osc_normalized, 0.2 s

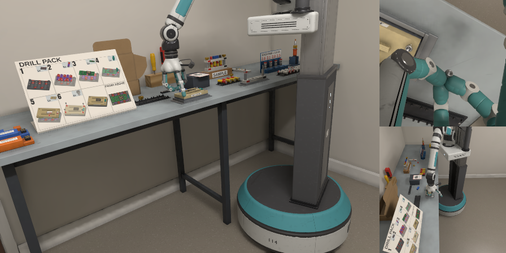R 429 432 886, 0 0 -100, 74 67 0, 0, tips 0 -7 132, 94 -30 143, 6 6 133, -6 5 133, -98 -32 141. Base. Camera -376 1472 1183, 54 -77 -34, -83 -55 -8

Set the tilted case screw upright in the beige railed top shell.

[-0.018, -0.074, 0.000, -0.001, 0.000, -0.310, 1.00, 0.000, 0.000, 0.000, 0.000, 0.000, 0.000, 0.000, 0.000, 0.000, 0.000, 0.000, 0.000, 0.000, 0.000, 0.000, 0.000, 0.000, 0.000]
